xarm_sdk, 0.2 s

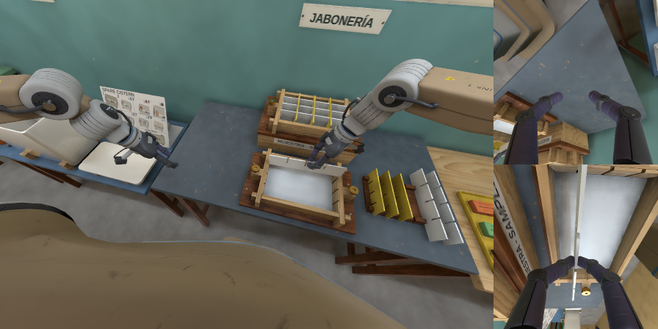R 446 -113 127, -5 27 -96, -100 -2 4, 0, tips 0 -7 145, 0 7 146. L 334 361 131, 28 -20 -94, 58 82 0, 40, tips 0 29 146, 0 -28 147. Base. Head 15 57. Camera 85 20 603, 52 14 -84, 26 -97 0
right.set_servo_cartesian([445.9, -112.8, 127.5, 177.4, 16.0, -89.7])
right.set_gripper_position(0)
right.move_thumb(0.0, -7.0, 145.4)
right.move_index(0.0, 6.7, 146.4)
left.set_servo_cartesian([333.8, 361.3, 130.7, -179.9, 20.1, 144.6])
left.set_gripper_position(273)
left.move_thumb(0.0, 28.8, 146.2)
left.move_index(0.0, -28.3, 146.9)
base.move(0.0, 0.0, 0.0)
head.move(15.0, 57.0)

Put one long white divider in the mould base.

right.set_servo_cartesian([445.3, -113.3, 124.3, 177.5, 16.0, -89.7])
right.move_thumb(0.0, 18.0, 130.2)
right.move_index(0.0, -31.1, 119.6)
left.set_servo_cartesian([333.8, 361.4, 130.6, -179.9, 20.1, 144.6])
left.set_gripper_position(272)
left.move_thumb(0.0, 28.9, 146.1)
left.move_index(0.0, -28.4, 146.8)
